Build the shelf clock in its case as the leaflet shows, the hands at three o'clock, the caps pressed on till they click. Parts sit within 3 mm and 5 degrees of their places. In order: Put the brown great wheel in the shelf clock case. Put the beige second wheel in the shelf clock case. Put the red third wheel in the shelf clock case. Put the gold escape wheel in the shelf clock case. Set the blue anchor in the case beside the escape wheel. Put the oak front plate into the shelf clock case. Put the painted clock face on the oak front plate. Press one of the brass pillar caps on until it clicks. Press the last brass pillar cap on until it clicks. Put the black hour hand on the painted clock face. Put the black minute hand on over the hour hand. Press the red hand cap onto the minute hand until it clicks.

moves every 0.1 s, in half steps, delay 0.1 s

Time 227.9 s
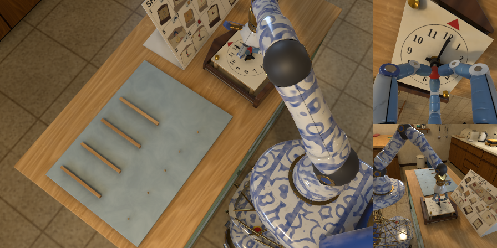C569 R548773419497600505570498571013t500485631i513507632m488507632e548670345

hold
hold
R499508502495500496500
R499514502492502493500
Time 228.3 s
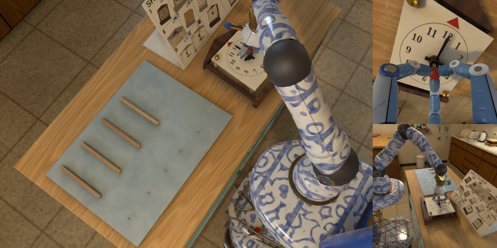C569 R548774419499600504570498571013t500485631i513507632m488507632e548671345

R499516502
R500514500497500500500
R501514498
R500514500
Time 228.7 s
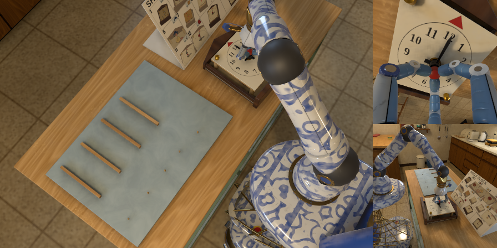C569 R548777419500600501571499571013t500485632i513507632m488507632e546673348

R500512500
R500512500
R500514500
Rt500508496i489493492m512493492
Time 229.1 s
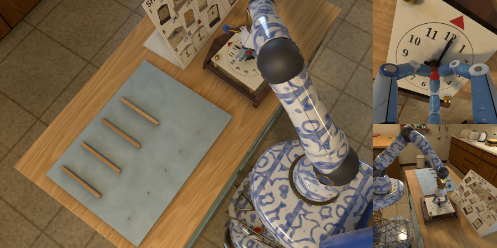C569 R548779419500600501571499571013t500485631i513507631m488507631e546674348

R500508500
R500504500
R500498500
R500492500
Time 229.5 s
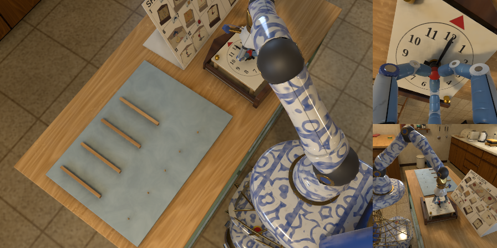C569 R548778419500600501571499571013t500485631i513507631m488506632e546674348

hold
R500494500
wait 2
Rt500506496i491494494m509495493
Rt500502499i497498498m503498498
Rt500499500i501500500m499500500
Rt500499500i501501500m499501500
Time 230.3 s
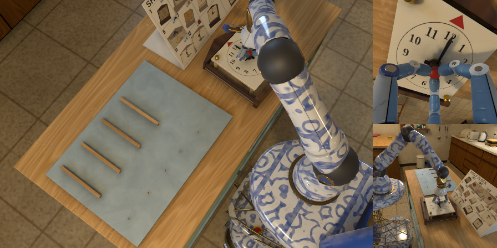C569 R548778419500600501571499571015t500484632i514507632m487507633e546673348

Rt500498499i501501499m499501499
Rt500498499i502501499m499501499
Rt500495500i505503500m494503500
Rm494504500
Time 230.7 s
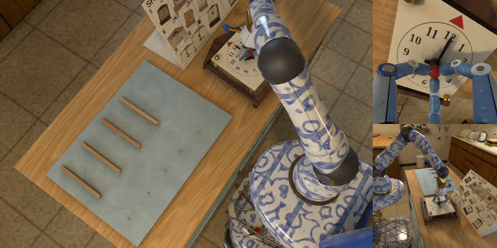C569 R548777419500600501571499571020t500481632i516509632m485508632e546673348

hold
hold
Rt500499500
hold
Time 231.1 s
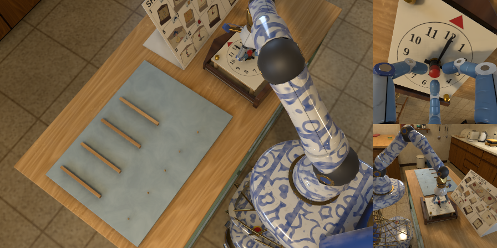C569 R548777419500600501571499571030t500477632i520511632m480511632e546673348

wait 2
R500482500t500494500i505503500m495503500
R498460499t500490502i510506503m491506503
R498440487t500487506i512507507m488507507
R495430472t500491507
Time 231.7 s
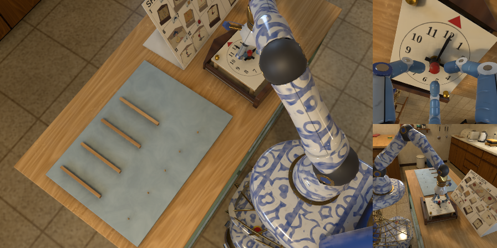C569 R548771418500600501571499571045t500469634i526515634m474515634e548670344

R492436445
R488448426t500497502
R485462413t500499501
R487470409t500499500
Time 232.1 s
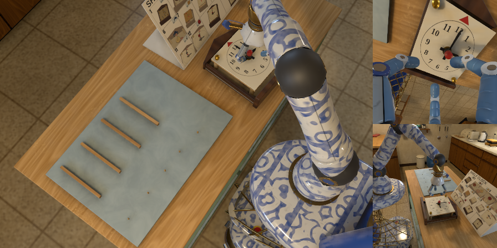C569 R546759405499600502571499571060t500462640i533518639m467519639e556660329

R485474413500500497500t500501499
R487478420t500500499
R490484438
R493490459
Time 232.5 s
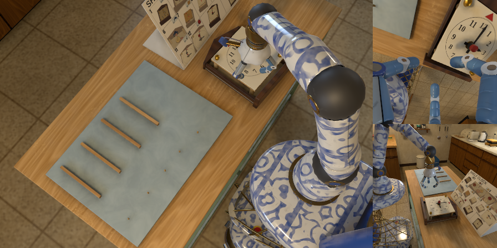C569 R543753387500600503571498570060t500462639i533518639m467519639e569653318

R494494479
R498498493
hold
hold
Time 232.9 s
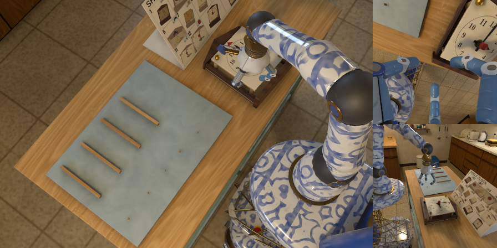C569 R542752383500600502571498570060t500462639i533518639m467519639e572652317

hold
hold
hold
hold
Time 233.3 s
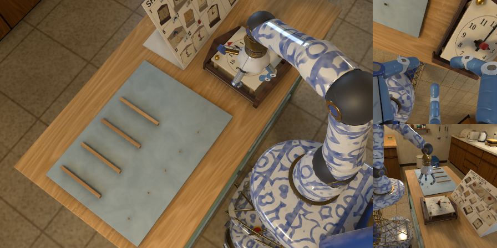C569 R542752383500600502571499570060t500462639i533518639m467519639e571652317

hold
hold
hold
hold
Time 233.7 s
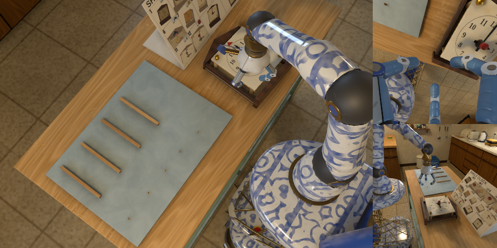C569 R542752383500600502571499570060t500462639i533518639m467519639e571652317

done
